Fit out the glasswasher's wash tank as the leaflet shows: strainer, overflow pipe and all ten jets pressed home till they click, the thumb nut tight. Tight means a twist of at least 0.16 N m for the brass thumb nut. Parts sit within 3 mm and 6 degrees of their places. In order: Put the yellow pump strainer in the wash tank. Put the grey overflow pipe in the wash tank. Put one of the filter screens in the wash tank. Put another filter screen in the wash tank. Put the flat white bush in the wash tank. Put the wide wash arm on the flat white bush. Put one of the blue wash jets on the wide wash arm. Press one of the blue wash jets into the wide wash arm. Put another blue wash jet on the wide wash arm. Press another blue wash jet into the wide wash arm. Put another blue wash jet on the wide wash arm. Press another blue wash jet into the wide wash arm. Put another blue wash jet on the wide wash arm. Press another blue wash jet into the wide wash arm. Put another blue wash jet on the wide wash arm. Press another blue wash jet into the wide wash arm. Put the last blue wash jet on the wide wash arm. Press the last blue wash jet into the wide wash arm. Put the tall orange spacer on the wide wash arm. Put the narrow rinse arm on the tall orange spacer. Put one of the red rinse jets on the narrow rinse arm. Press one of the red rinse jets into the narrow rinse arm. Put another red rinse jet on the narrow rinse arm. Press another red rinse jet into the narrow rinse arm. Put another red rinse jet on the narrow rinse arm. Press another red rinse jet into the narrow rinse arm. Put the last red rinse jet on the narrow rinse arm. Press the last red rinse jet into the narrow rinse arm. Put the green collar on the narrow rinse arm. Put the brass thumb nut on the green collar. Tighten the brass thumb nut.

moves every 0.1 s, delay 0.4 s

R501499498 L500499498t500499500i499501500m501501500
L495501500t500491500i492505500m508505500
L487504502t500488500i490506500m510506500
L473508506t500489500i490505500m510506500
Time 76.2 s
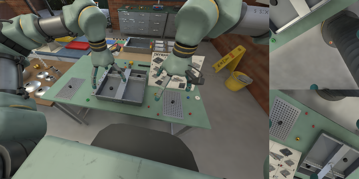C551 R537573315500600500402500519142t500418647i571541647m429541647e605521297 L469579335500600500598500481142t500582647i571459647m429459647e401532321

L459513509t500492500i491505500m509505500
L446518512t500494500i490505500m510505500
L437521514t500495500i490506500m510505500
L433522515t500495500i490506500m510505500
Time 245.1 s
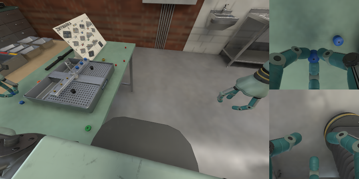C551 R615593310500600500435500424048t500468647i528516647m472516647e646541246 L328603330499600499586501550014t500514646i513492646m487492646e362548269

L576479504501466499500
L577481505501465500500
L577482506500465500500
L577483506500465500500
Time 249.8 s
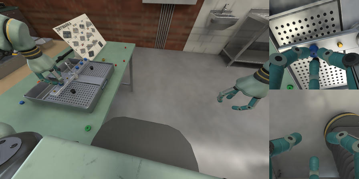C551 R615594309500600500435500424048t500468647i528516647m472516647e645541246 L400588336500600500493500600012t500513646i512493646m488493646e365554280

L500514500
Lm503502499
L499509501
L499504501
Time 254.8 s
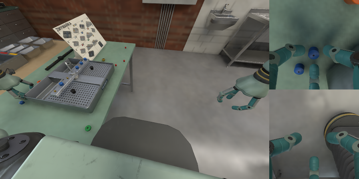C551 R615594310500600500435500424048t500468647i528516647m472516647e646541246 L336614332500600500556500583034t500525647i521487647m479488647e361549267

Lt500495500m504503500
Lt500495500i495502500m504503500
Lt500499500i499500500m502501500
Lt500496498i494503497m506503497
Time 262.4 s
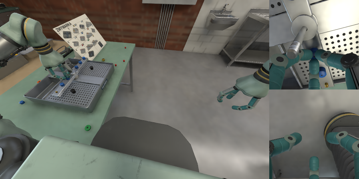C551 R615594310500600500435500424048t500468647i528516647m472516647e645541247 L402590349500600501600500507007t500510645i509494645m489494645e369552290

L500491498t500502500i502498500m498499500
Lt500509500i507496500m493496500
Lt500513501i511494501m490494501
Lt500512501
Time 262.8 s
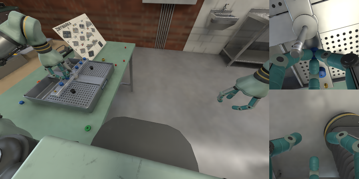C551 R615593309500600500435500424048t500468647i528516647m472516647e645540246 L402588348500600500600500507006t500510645i509494645m490494646e369551290

Li507496501m494496501
Li504498501
L499498499
L495492497500498500500
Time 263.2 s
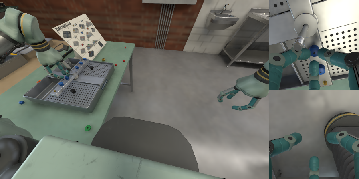C551 R615593309500600500434500424048t500468647i528516647m472516647e645540246 L402587348500600500600500507024t500520646i516490645m483490646e369551290

L487487494500495500500
L472487488500490500500
L458491481500486500500
L444499476500482500500
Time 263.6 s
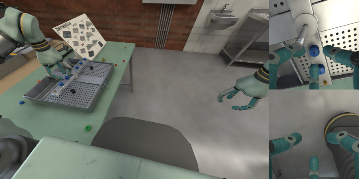C551 R615593309500600500434500424048t500468647i528516647m472516647e645540246 L402586348500600500600500507034t500525646i522487646m479487647e369550290

L436506472500479500500
L431511471500477500500
L430514470500476500500
L430514470500476500500
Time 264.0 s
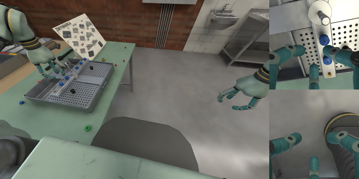C551 R615593309500600500435500424048t500468647i528516647m472516647e645540246 L392583344500600500598500519034t500525646i522487646m478487647e366549283

L431514470500477500500
L430514470500477501500
L431515470500477501500
L433517471500478501500
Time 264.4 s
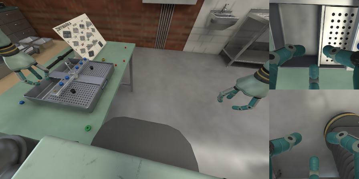C551 R615593310500600500435500424048t500468647i528516647m472516647e645540246 L368588334501600500589500545035t500525646i522487646m478487647e361550269

L439520473500479501500
L450524478500483500500
L463528483500487501500
L475526488500491501500
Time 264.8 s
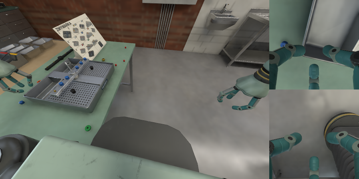C551 R615593310500600500435500424048t500468647i528516647m472516647e645540246 L350592327500600500578500562035t500525646i522487646m478487647e360550259

L484520492
L492512495
hold
hold
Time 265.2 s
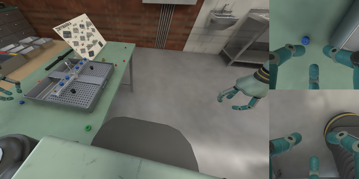C551 R615593310500600500435500424048t500468647i528516647m472516647e646540246 L337601321500600499567500574035t500525646i522487646m478487647e359550255

L500499499
Le500504502
hold
hold
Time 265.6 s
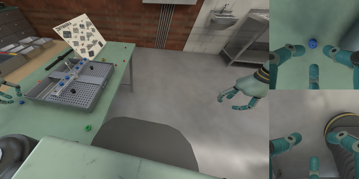C551 R615593310500600500435500424048t500468647i528516647m472516647e645540246 L334604320500600499566501576035t500525646i522487646m478487647e359550255

hold
hold
L500503499
L499508499
L499517499
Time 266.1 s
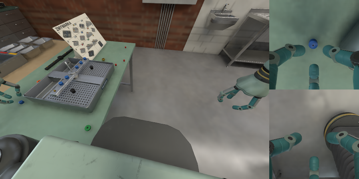C551 R615593310500600500435500424048t500468647i528516647m472516647e645540246 L334603320500600500566501576035t500525646i522487646m478487647e359551255

L499522499501499499500
L500523500
L500520499
L501515499500500500500
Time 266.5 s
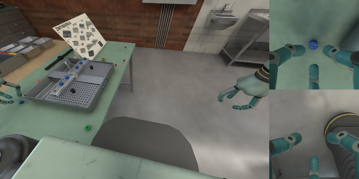C551 R615593310500600500435500424048t500468647i528516647m472516647e645540246 L334605320500600499566501575035t500525646i522487646m478487647e359551255

L501511499t500497500i497502500m504502500
L501507499t500496500i496503500m504503500
L500504499m504503500
L500502499t500496500i496503500m504503500
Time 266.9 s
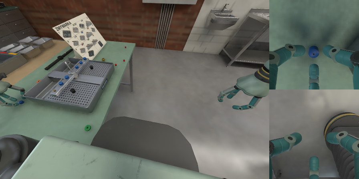C551 R615593310500600500435500424048t500468647i528516647m472516647e645540246 L334612321501600500565500576035t500525646i522487646m478487647e359552255

Lt500496500i496502500m505503500
Lt500496500i496502500
L501499499t500496500i496502500m505502500
Lt500496500i496502500m505502500
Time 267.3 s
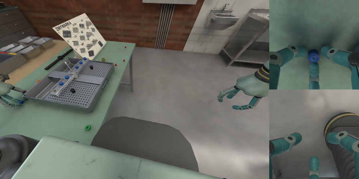C551 R615593310500600500435500424048t500468647i528516647m472516647e645540246 L334615320500600500565500576024t500520646i517490646m483491647e359552255

Lt500499500i498501499m503501499
Lt500495497i492505495m508505495
Lt500491495i486508492m513508492
Lt500489494i485508491m514509491
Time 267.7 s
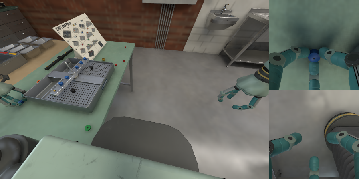C551 R615593310500600500435500424048t500468647i528516647m472516647e645540246 L334615321500600500565500576017t500517647i515491647m487492647e359552255

hold
L501497499i486507492
L502489499
L504479499501499500500
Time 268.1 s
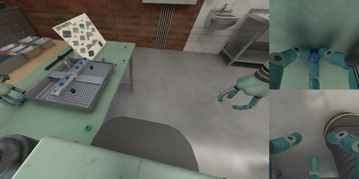C551 R615593310500600500435500424048t500468647i528516647m472516647e645540246 L334615321500600500565500576015t500516646i514493646m488493646e359552255

L510464499500496500500
L517452499500492500500
L529445500500486500500e499495498
L540445501500481500500e500497500
L554454502500475500500e500500501
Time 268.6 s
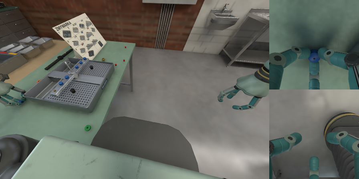C551 R615593310500600500435500424048t500468647i528516647m472516647e645540246 L334612321500600500565500576014t500516646i514492646m488493646e359551254

L564465502500470500500
L571475502500467500500
L574479502500466500500
L575482502500465499500
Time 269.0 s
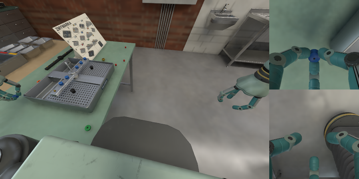C551 R615593310500600500434500424048t500468647i528516647m472516647e645540246 L343597321500600500554500584014t500516646i514492646m488493646e359551253

L575482502499465499500
L573483502499466499500
L569484502499468499500
L560486501500472499500
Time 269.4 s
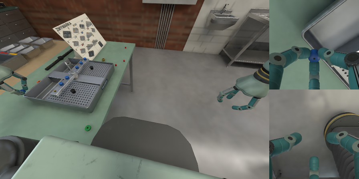C551 R615593310500600500434500424048t500468647i528516647m472516647e645540246 L363589322500600501523500597014t500516646i514492646m488493646e359551255

L551488501500476499500
L538490500500481499500
L528493499500486499500
hold
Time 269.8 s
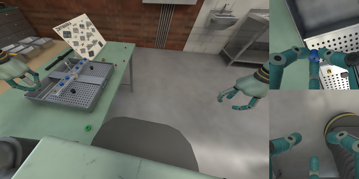C551 R615593310500600500435500424048t500468647i528516647m472516647e645540246 L385585323500600500489500599014t500516646i514492646m488493646e360550264

L508497499
hold
hold
hold
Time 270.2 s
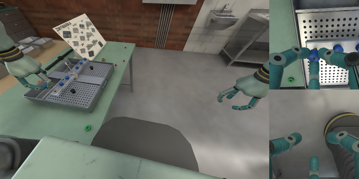C551 R615593310500600500435500424048t500468647i528516647m472516647e645540246 L397582324500600500469500595014t500516646i514492646m488493646e361550269

L501505499
L500512499
L500518499
L500521499500500501500
L500518499
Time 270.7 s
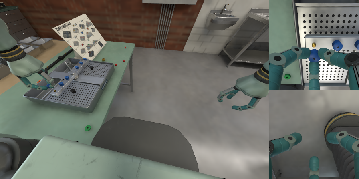C551 R615593310500600500435500424048t500468647i528516647m472516647e645540246 L398582324501600500467500594014t500516646i514492646m488493646e361550270

L500515499
L500510499
L500507499
L500504499
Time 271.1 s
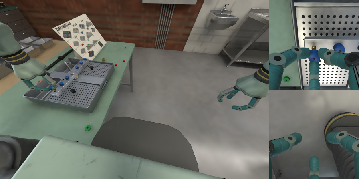C551 R615593310500600500435500424048t500468647i528516647m472516647e645540246 L398588324500600500467500594014t500516646i514492646m488493646e361550268

hold
hold
hold
Lt500492497i490506495m510506495
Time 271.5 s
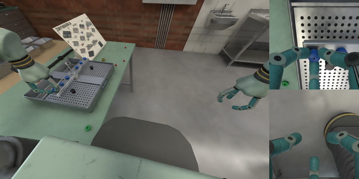C551 R615593310500600500435500424048t500468647i528516647m472516647e645540246 L398591324500600500467500594014t500516646i514492646m488493646e361550267

Lt500497499i497502498m503502498
Lt500501500i501500500m499500500
Lt500502500i502499500m498499500
Lt500503500i502498500m497499500
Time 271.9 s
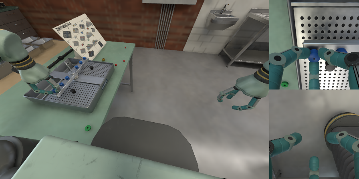C551 R615593310500600500435500424048t500468647i528516647m472516647e645540246 L398591324500600500467500594014t500516646i513492646m488493646e361550267

Lt500503500i502499500m498499500
Lt500501500m498499500
hold
L500498499
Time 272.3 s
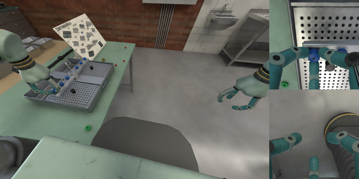C551 R615593310500600500435500424048t500468647i528516647m472516647e645540246 L398591324500600500467500594019t500518646i516491646m486492646e361550267

L500494499
L499490499t500497501i497501501m503501501
L499487499
L499487499t500496500i496502500m504502500
Lt500495500i495503500m504502500
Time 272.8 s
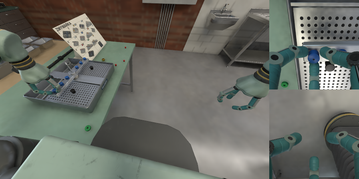C551 R615593310500600500435500424048t500468647i528516647m472516647e645540246 L398591324500600500467500594022t500519646i517491646m484491646e361550267

Lt500496498i494503497m506503497
L500499499t500492496i489506494m511507494
L500502499t500489494i485509491m516509490
L500507499i486508491m514509491
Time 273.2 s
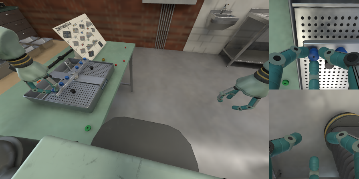C551 R615593310500600500435500424048t500468647i528516647m472516647e645540246 L398588324500600500467500594017t500516647i515491647m486492647e361550268

L500512499t500489495i489505494m513509492
L500515499t500497499i495502498m505503498
L500516499t500505503i505496504m495497503
L499517499t500501501i499500500m501500500
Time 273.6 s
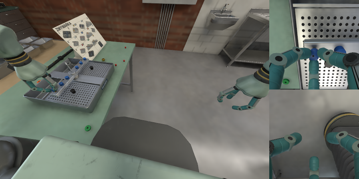C551 R615593310500600500435500424048t500468647i528516647m472516647e645540246 L398588324500600500467500594002t500510644i507496643m494496643e361550268

L498515499
L498509497t500502502
L498502497
L498497497
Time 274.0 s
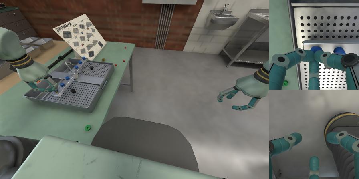C551 R615594310499600500434500424048t500468647i528516647m472516647e644541247 L398590325500600502467498594003t500508642i509494645m493495644e360550268

L498492497i498502499m502503499
L499490498t500504501i502499500m498500500
L499489498t500510502i509495502m490495502
Lt500514502i513492503m486492503
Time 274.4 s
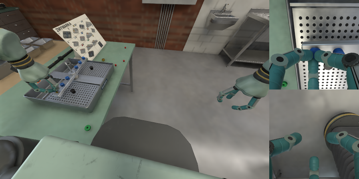C551 R615594310500600500435500424048t500468647i528516647m472516647e645540247 L398590325500600501467499594003t500510644i508495644m493495644e361550267

L500494499t500512502i512493503m487493503
hold
Lm496498500
hold
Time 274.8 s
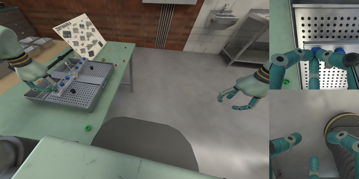C551 R615593310500600500435500424048t500468647i528516647m472516647e645540246 L398587324500600500467500594013t500516645i512493645m489493645e361550268

hold
L501500498t500495500i496502500m504502500
Lt500488500i489506500m510506500
Lt500488500m510506500
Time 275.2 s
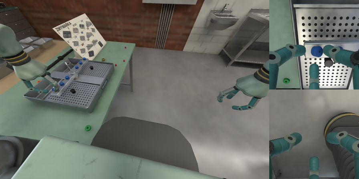C551 R615593310500600500435500424048t500468647i528516647m472516647e645540246 L398587324500600500467500594035t500526647i522487647m478488646e361550268

Lt500497499i496502498m503502499
Lt500494497i491505495m508505496
Lt500498499i498502499m502501499
L500500499t500493498i493504497m507504497
Lt500492497i490506495m510505495
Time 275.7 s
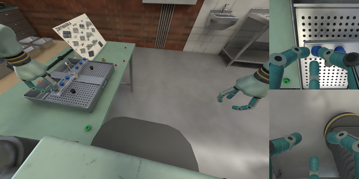C551 R615593310500600500435500424048t500468647i528516647m472516647e645540246 L398587324500600500467500594014t500515647i513493647m487492647e361550268

L500501499t500490495i488507493m512507493
L500503499t500493497m509505495
L500509499t500504502i504497503m496497503
L500515499t500500501i499500500m501500500
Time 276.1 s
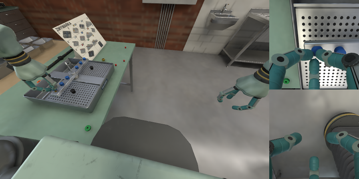C551 R615593310500600500435500424048t500468647i528516647m472516647e645540246 L398587324500600500467500594001t500509644i506496643m492496643e361550268

L500519499t500504502i505497503m495497503
L500519498t500500501i500501500m501500500
L499520498t500499500i497502499m503502499
L498518498
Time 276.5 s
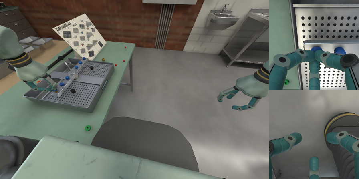C551 R615593310500600500435500424048t500468647i528516647m472516647e645540246 L398589324500600500467500594003t500510645i507496644m492495644e361550267

L498512498
L497505498
L498498498
L498493498497500500500
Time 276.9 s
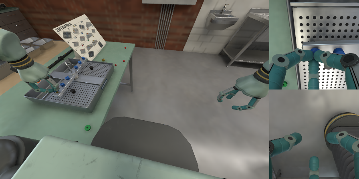C551 R615594310499600500435500424048t500468647i528516647m472516647e644541247 L397590325500600503467497594004t500508643i508494645m491494645e359550267

L499490498t500503501i501500499m500501499
L500489498t500511502i509496501m492496501
Lt500515502i515492502m487492502
Lt500514502m487493503
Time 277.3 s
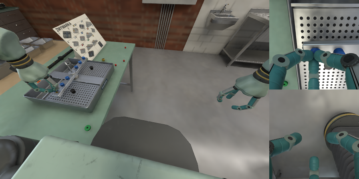C551 R615593310500600500435500424048t500468647i528516647m472516647e645540246 L398589324500600501467499594003t500509644i507495645m492495645e361550267

Lm492495501
L500498499t500503500
hold
hold
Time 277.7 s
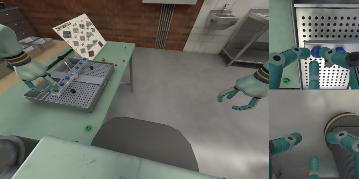C551 R615593310500600500434500424048t500468647i528516647m472516647e645540246 L398587324500600500467500594031t500524647i520489646m480489647e361550268

L500498500498495501500
L500497501495489502500
L499496503492485503500
L499496503491483503500t500497500i498501500m502502500
L499496503490482503500t500496499i496502499m504503499
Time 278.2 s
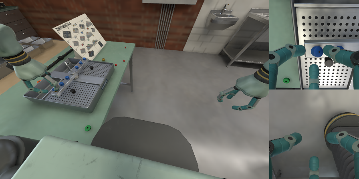C551 R615593310500600500434500424048t500468647i528516647m472516647e645540246 L398587324500600499466501594035t500526647i522487646m478487646e361550268

L500496503490482503500t500497500i498501500m502501500
L499496503490482502500t500496499i495503499m504502499
L499496503491482502500t500501500i501500500m499499500
L499496503491482501500t500501501i501500501m499500501
